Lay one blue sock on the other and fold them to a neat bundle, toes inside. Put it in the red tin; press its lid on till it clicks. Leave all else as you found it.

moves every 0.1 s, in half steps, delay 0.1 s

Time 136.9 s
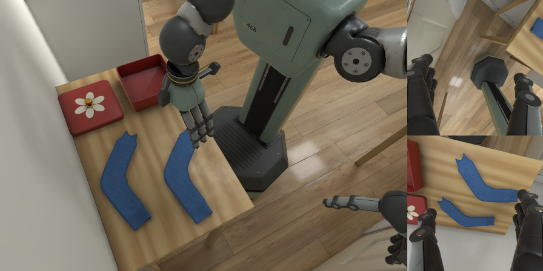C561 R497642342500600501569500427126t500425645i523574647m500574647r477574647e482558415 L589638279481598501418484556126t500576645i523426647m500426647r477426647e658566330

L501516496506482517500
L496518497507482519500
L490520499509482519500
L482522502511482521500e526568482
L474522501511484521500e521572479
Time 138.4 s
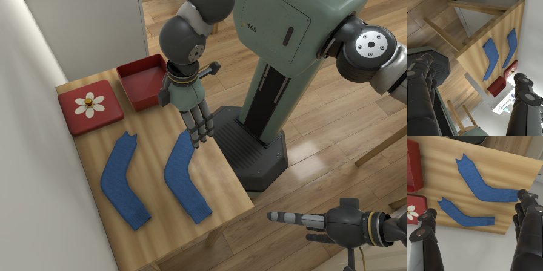C561 R497642341500600501569500427126t500425645i523574647m500574647r477574647e482558415 L559656285440577524421438500126t500576645i523426647m500426647r477426647e663614310

Re499500494 L437516545525494489500e444512459
L441510544522496485500e440500462
L442510546520496481500e434494460
L449508541513496480500e435486468
L457506538509494477500e437476470
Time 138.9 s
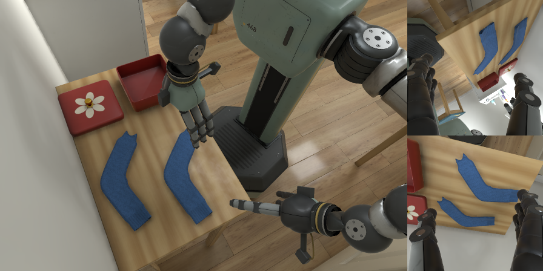C561 R497642341500600501569501427126t500425645i523574647m500574647r477574647e482558415 L543660296448577538415450484126t500576645i523426647m500426647r477426647e648617300

L464502533507492475500e436466476
L471500526503492475500e443464479
L479500521501490474500e444456485
L484498514497488474500e446450491
L489496508493488475500e453444496
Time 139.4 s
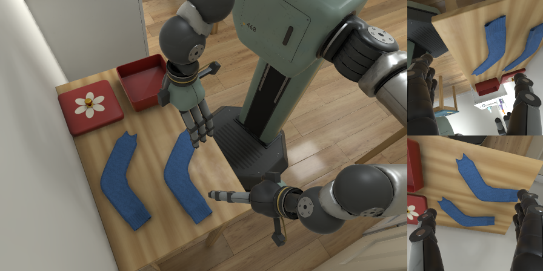C561 R497642341500600501569501427126t500425645i523574647m500574647r477574647e482558415 L534662304464585539407473475126t500576645i523426647m500426647r477426647e632607294

L496494503491486475500e456444500
L501492496489484475500e458446504
L505490489489482477500e463444509
L508486485487482480500e469444512
L512484484485482482500e472448514
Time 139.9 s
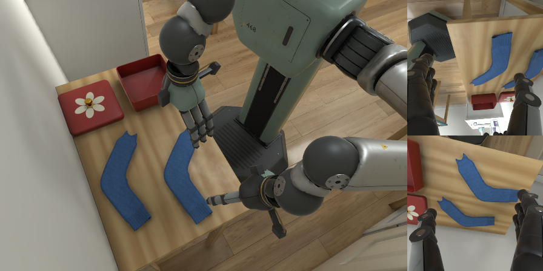C561 R497642342500600501569501427126t500425645i523574647m500574647r477574647e482558415 L533661303480594528408492463126t500576645i523426647m500426647r477426647e621592295

L514484482485482482500e476450515
L513482480486482484500e478450519
L515480478486482486500e482454518
L515482480486482488500e486460518
L516482482487484490500e488464518
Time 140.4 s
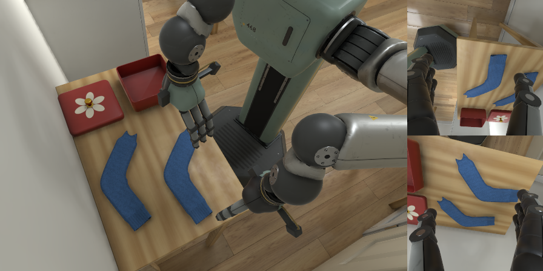C561 R497642342500600501569501427126t500425645i523574647m500574647r477574647e482558415 L537657296492599513415500447126t500576645i523426647m500426647r477426647e616579299

L516482484489486491500e490468517
L514482486491488493500e490474515
L511484489491490495500e491480511
L509488491493492495500e491484509
L507492495496494497500e491488507
